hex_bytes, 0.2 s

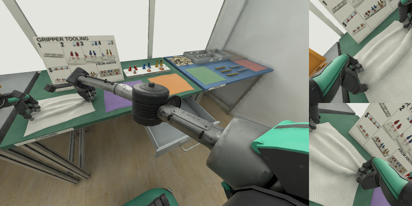R -353 426 438, 1 100 1, -56 0 83, 0, tips 16 41 123, 22 56 125, 4 57 125, -12 51 122, -27 53 109. L -558 425 332, -1 100 3, 31 3 -95, 39, tips 14 -10 124, 21 -62 125, 4 -66 126, -12 -62 122, -28 -62 109. Base. Head -26 35. Camera 1261, 5 69 72, 100 -7 0

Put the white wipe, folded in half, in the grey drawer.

800800800800800800FFF800800800800800800800800800800800800800800800800800800800800800A7A8008008008008268017FF7CE7F98008278007FF81E800800800800800800
